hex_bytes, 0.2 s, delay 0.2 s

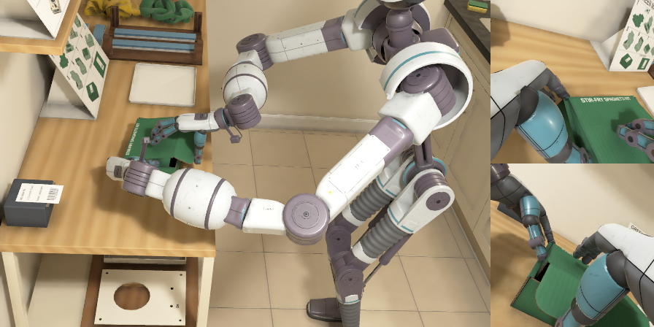R -90 1149 1526, -40 91 3, -91 -40 6, 119, tips 20 -20 150, 30 129 153, 5 130 155. L -202 1172 1466, 32 51 80, 94 -25 -21, 68, tips 22 2 153, 21 -118 154, 9 -54 93. Base. Camera 1246, 7 61 79, 99 -11 0

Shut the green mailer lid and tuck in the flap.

7FE8BD7DA80080080013380A8118088008008008008008008008008008008008008FE800800800800800800800800800800800800
